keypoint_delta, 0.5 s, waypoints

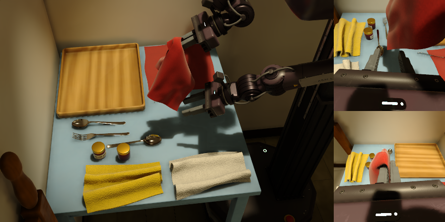R 27 707 872, -86 50 -10, -16 -8 98, 4. L 63 891 798, -88 47 5, 6 0 100, 41. Base. Camera 1039, 0 75 66, 100 0 0

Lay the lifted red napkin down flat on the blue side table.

R500500500501500495500500504 L470502500500500500500500500 B500500500
